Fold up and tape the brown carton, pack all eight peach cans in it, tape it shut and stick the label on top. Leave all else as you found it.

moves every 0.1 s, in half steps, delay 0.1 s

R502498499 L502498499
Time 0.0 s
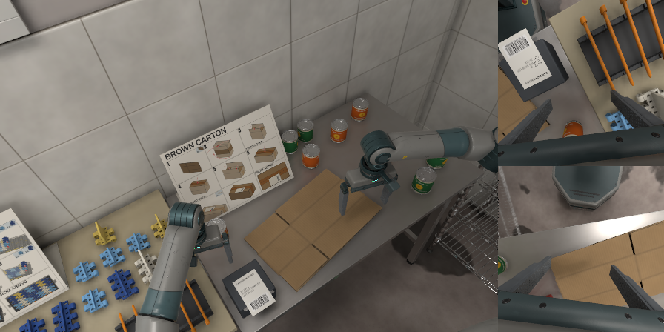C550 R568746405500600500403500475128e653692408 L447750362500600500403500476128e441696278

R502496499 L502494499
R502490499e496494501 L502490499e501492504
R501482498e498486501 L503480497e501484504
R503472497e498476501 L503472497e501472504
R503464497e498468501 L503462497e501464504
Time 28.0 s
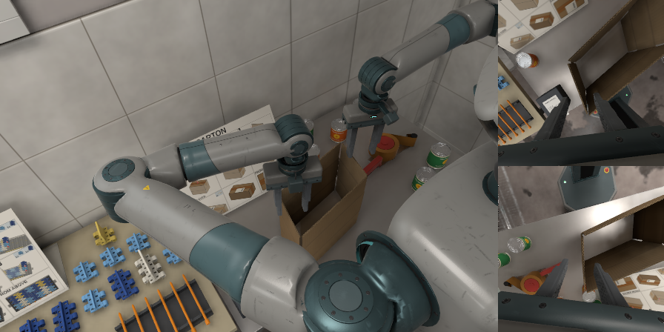C550 R565705424500600500401500488056e643618453 L512704377500600500599500512056e434633345

hold
hold
R501498498500500500500
hold
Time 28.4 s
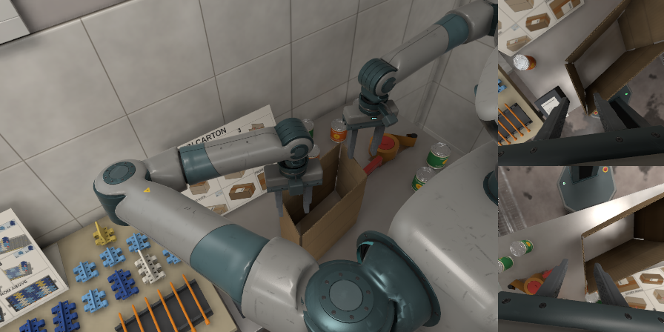C550 R566705424500600500401500489056e643618453 L512705377500600500599500511056e434633345

R496500501500492500500 L496500501500492500500
R489500507500480500500 L493500506500480500500
R483510513500468500500 L489510511500468500500
R482526517500464500500 L487526512500464500500
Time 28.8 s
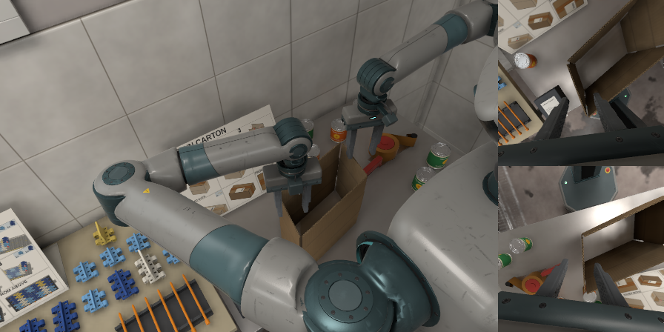C550 R564705425500600500402500480056e642618453 L511705378500600500598500520056e434633345

R485548514500468500500 L488550509500468500500
R490568509 L491568506
R495588503e482550503 L496588501e500538494
R499606498e480562501 L499606498e508566492
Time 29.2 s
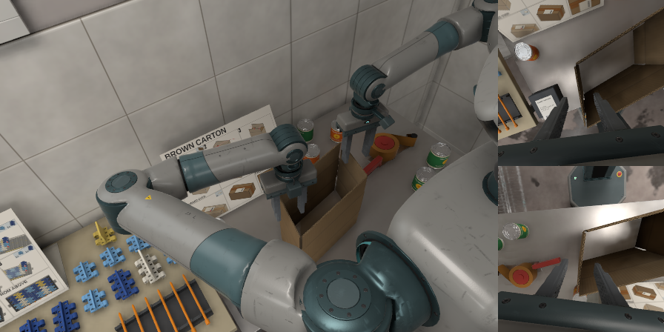C550 R562715427500600499406500467056e639624454 L510715380500600499594500533056e434640343

R501616498e479568499 L501616498
R501616496e485572498 L501616498
R501594498e484560496 L499594498
R501558498 L499558496
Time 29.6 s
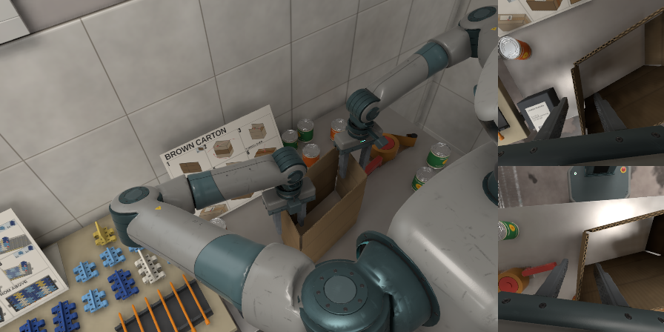C550 R562734427501600499406500467056e636635454 L510733380500600499594500533056e436652342

hold
R499504498502500501500
R501498498502500501460 L501498498500498500460
R501498498500500500460 L499498498500498500460
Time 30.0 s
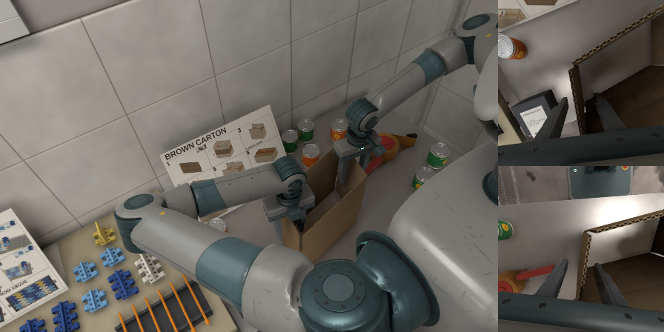C550 R562737427500600500406500467047e636637454 L510737380500600500594500533044e436654341

R501498498500500500460 L499498498500500500460
R499498498500500500483 L499498498500500500484
hold
hold
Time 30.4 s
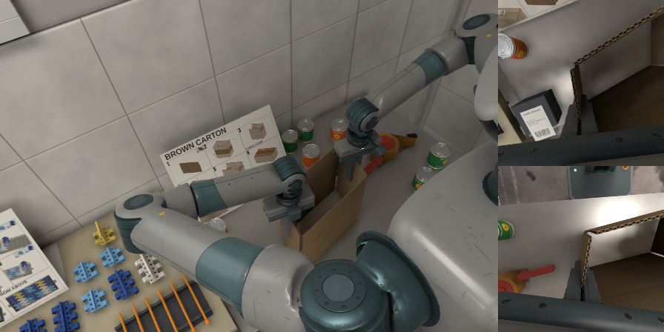C550 R562737427500600500406500467003e636637454 L509737380500600499594500533003e436654341

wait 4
R499452498 L502452499
R499408498500498500500 L504408499500498500500
R498378507500488500500 L508380498502488499500
R495384512500476500500e511426503 L517386493500476500500
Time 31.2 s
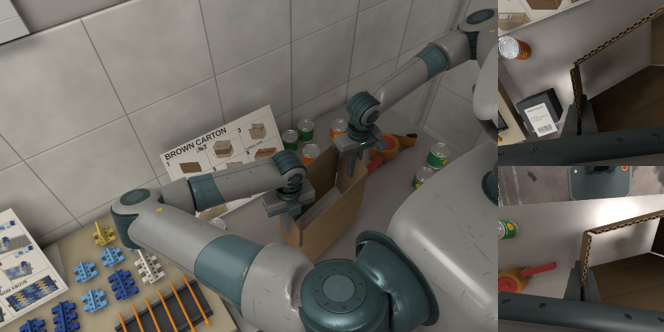C550 R562726428500600500406500465003e638631454 L510726380500600500594500535003e435647343

R491414521500462500500e505440503 L523416494500464500500
R489446528500456500500e500456500 L528446495500456500500e505478517
R487470530500450500500 L532470496500450500500e517500524
R485484531500448500500 L534484495500448500500e517506524
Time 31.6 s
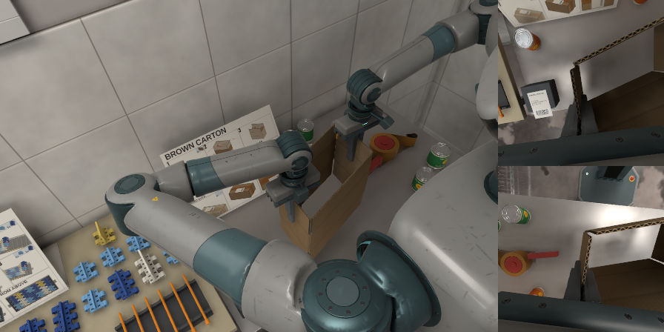C550 R561715432500600500416500445003e639623454 L513715379500600500584500554003e436642346

R485492531500448500500 L536490497500448500500e522514527
R485494529500448500500 L534494497500448500500
R485496529500448500500 L537496498502448499500
R484498527500448500500 L537498498502448499500
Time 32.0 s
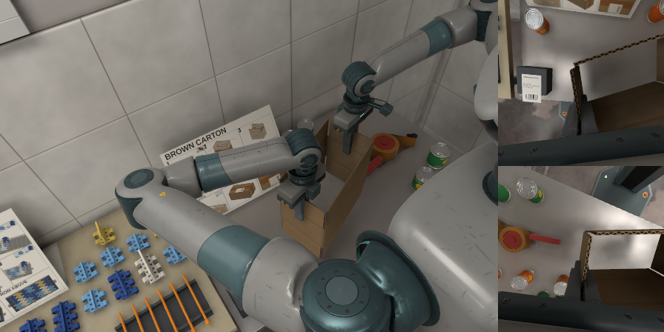C550 R559714437500600500435500424003e638622454 L519714378500600499565501576003e440645350

R482498527500448500500 L537498500502448499500
R484498525500448500500 L535498501500448500500
R483498523500448500500e484492502 L536498503500448500500
R483498523500448500500 L538498502500448500500
